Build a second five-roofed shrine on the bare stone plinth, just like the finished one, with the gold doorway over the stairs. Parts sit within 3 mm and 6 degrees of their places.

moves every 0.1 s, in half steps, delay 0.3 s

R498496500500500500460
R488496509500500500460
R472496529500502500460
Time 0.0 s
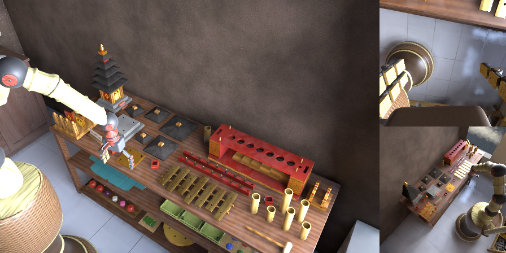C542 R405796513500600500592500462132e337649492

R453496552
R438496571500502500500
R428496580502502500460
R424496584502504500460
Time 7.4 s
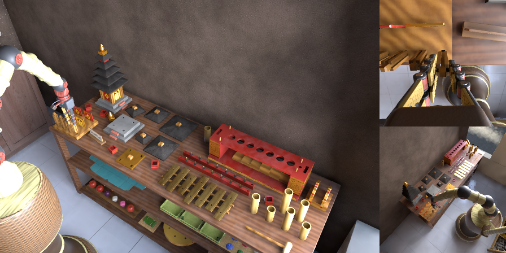C542 R310820625500600501584501446021e299671555

R516412505500502500500
R510446503
R504478498
hold
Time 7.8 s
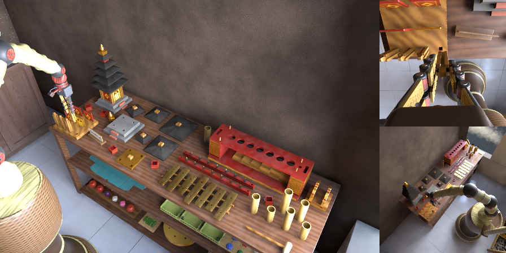C542 R314798626500600500584500445021e298661546

hold
hold
hold
hold
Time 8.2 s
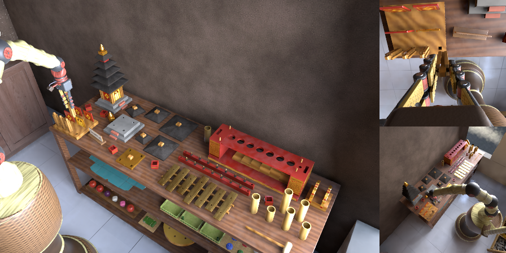C542 R315791627500600500583500445021e298658544

R500496496
hold
R502498496
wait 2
B501498500
B506491500
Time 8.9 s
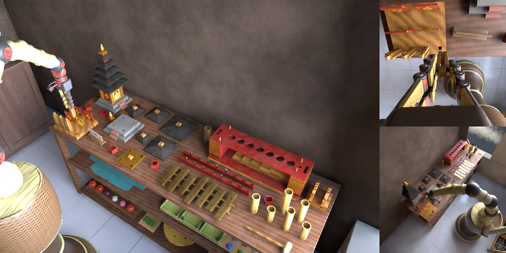C542 R315791626500600500583500445021e298658543

B512482500
B519472500
B524463500
B529456500
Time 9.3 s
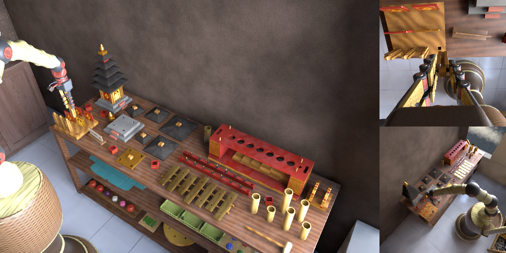C542 R316791626500600501583500445021e300658544

R500496496 B533450500
B536446500
B538443500
B538442500
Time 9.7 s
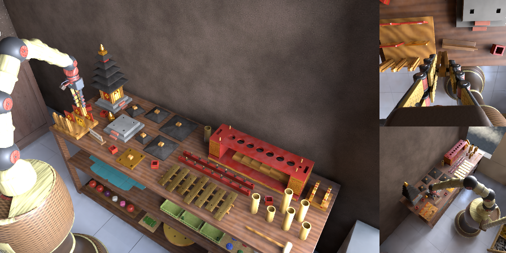C542 R334792630500600500583500445021e317658547

B538443500
B536446500
B532451500
B528457500
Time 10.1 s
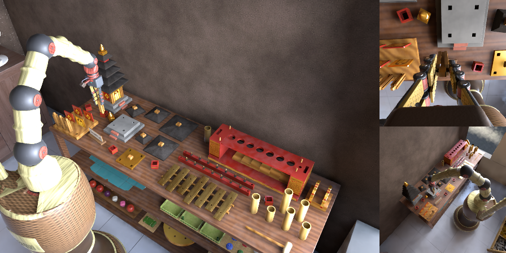C542 R361792636500600500583500445021e344658553

B523465500
B518474500
B511483500
hold
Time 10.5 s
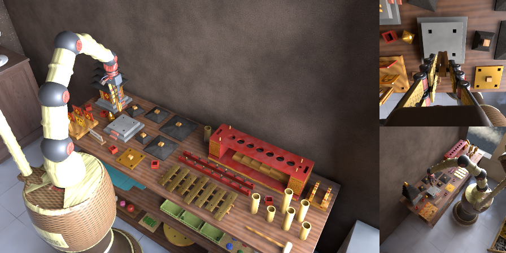C542 R385792640500600500583500445021e368658557

hold
hold
hold
hold
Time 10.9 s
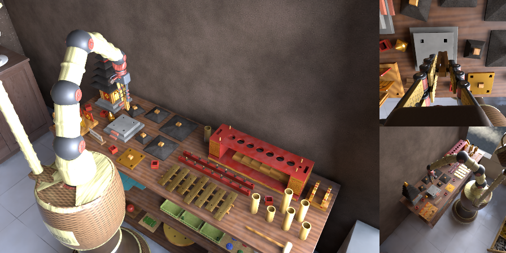C542 R395792642499600500583501445021e377658559

hold
hold
hold
hold
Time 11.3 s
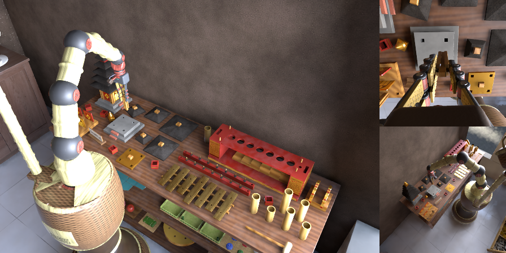C542 R394791642500600500583500445021e377658559

R506512498
R512532501
R518558503500502500500
R520572503
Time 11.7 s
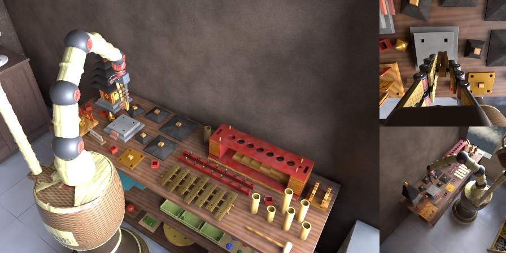C542 R394791642500600500583500445021e377658559

R518582501500502500500
R516578503502502500500
R508562498
R504540496
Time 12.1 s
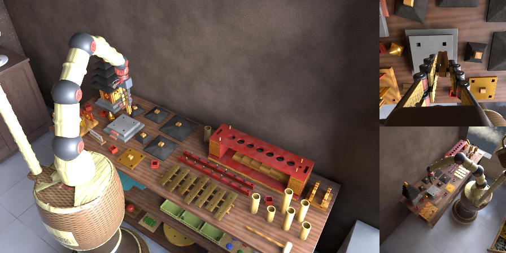C542 R397803643500600500583500444021e380664565

R502516498
hold
R500496498
hold
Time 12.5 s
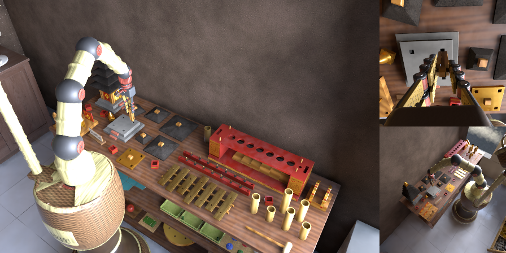C542 R399817644500600500582500443021e382672571

R500496498500502500500
R500500500
R500504504
R500506502
R502506500
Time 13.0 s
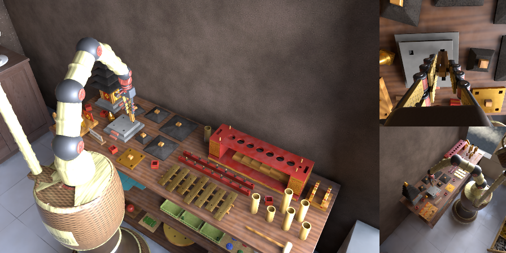C542 R399817644500600500582500443021e382672571

R502506496
R500508496
R500508496
R500508498
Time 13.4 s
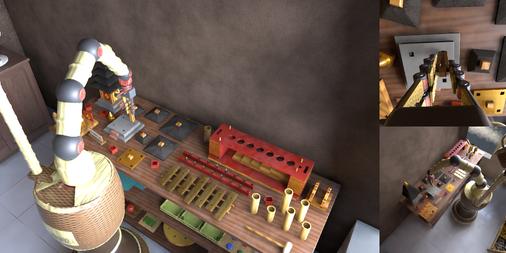C542 R399819645500600500582500443021e382674573

R500508498
R500508496
R502506496
R502506498
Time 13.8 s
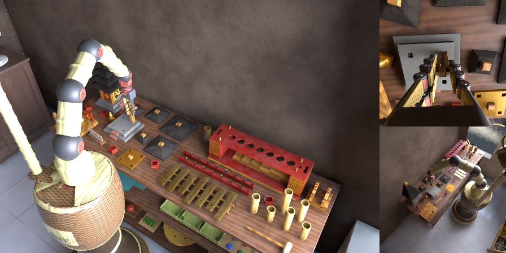C542 R399821645500600500582500443021e383675573

hold
R500500498
R500496498
hold
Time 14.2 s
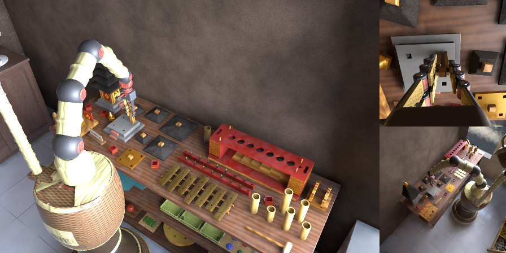C542 R399824644500600500582500443021e383677574

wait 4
R500496498500502500515
hold
hold
hold
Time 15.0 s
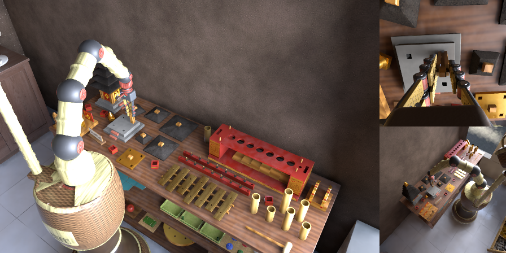C542 R399824644500600500582500443021e383677574

hold
R502498496
hold
hold
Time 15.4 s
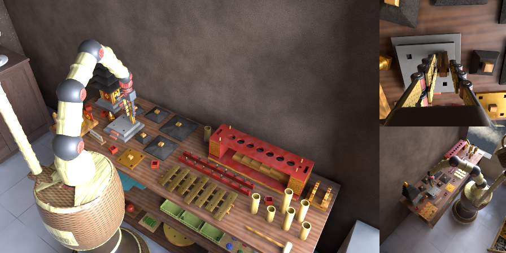C542 R399824645500600500581500442030e383677574

R500496498
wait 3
R502464498500500500497
R500432498
R494420498
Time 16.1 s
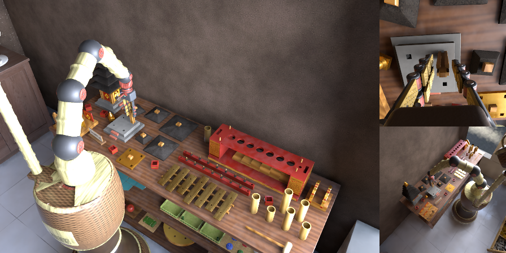C542 R399824644500600500581500442036e383677574

R480436491
R450456491500498502500
R420472492
R399486487
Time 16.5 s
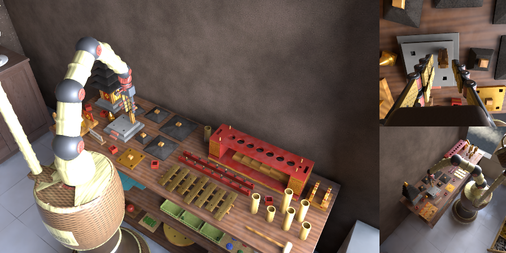C542 R398814644500600500581500442034e381670570

R391490486
R387498482500498500500
R387500484
R389504482
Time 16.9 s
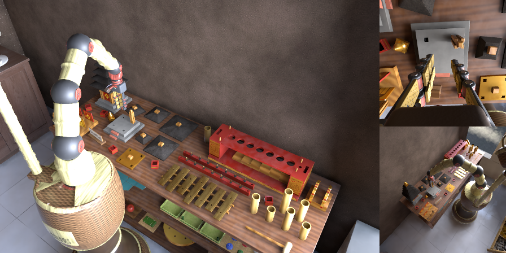C542 R383807643500600501582501443033e373665566

R389502486500498502500
R389502486
R387502484
R387504484500498502500
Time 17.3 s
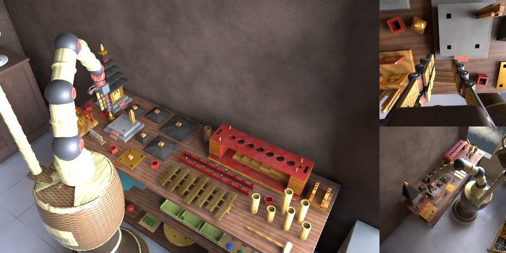C542 R360808640501600500582500443033e361664565

R389504484
R389504486
R389502486
R389504484500498502500
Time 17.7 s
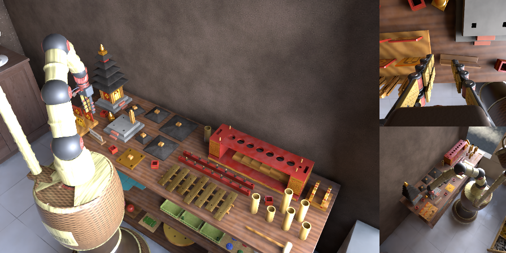C542 R336809637501600500583500444033e349664564

R395504485
R415502488
R440500491
R470496494
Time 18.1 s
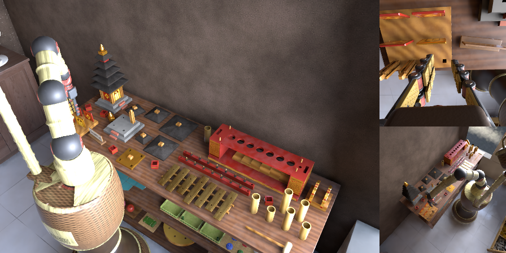C542 R312811634501600500584500445033e337667564

R492496496
hold
hold
R502526496500498500500
